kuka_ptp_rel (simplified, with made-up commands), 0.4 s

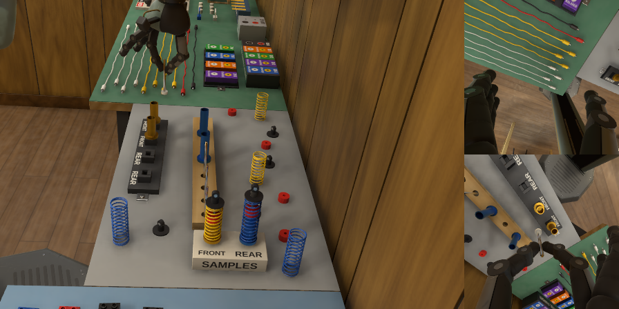R joints 119 30 -112 124 -66 20 52, 412 -95 1019, -7 7 -100, -66 75 10, 1, tips 0 -12 145, 23 94 135, 0 7 147, -23 91 138. L joints 140 49 -130 122 -74 26 -114, 446 276 1079, 0 0 -100, 0 -100 0, 126, tips 0 76 145, 23 -74 147, 0 -74 147, -23 -74 147. Torso joints 749. Base. Camera 153 -1054 1451, 35 76 -55, 93 -37 8

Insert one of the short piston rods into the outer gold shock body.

R: PTP_REL {A1 -5.03, A2 -7.80, A3 0.87, A4 -2.89, A5 1.87, A6 -4.28, A7 4.88}
R: GRIP(0.0)
